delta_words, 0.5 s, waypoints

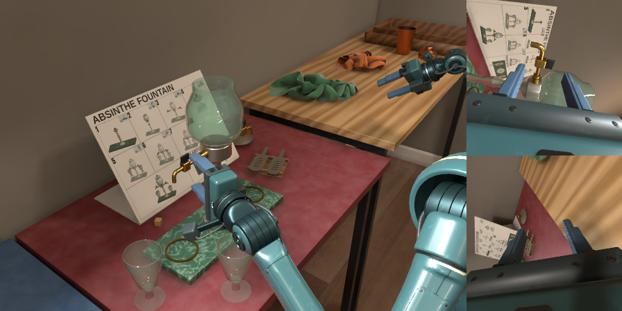R 480 517 1283, -76 54 37, 65 70 29, 62. L -79 470 727, -53 -1 85, 1 -100 -1, 62. Base. Camera 709, -1 51 86, 100 1 0

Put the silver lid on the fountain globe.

R right 0 L right 0 tipaway 0 B537502577
